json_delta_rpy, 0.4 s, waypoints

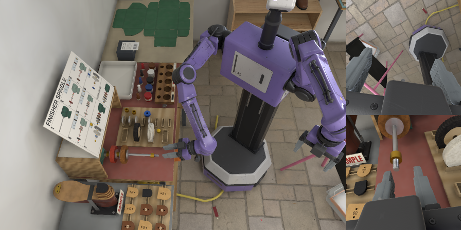R 601 -105 112, 60 -71 -37, -76 -65 1, 33. L 423 415 492, 0 0 -100, 0 -100 0, 94. Camera 1018 396 1347, -40 -42 -82, -68 73 -4

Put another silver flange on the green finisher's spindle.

{"right": {"position": {"x": -22.1, "y": -162.1, "z": 40.1}, "rotation": {"roll": 21.7, "pitch": 17.1, "yaw": 3.0}, "grip": 0.58}, "left": {"position": {"x": 0.4, "y": -2.1, "z": 0.6}, "rotation": {"roll": 0.1, "pitch": 0.0, "yaw": 0.1}}}
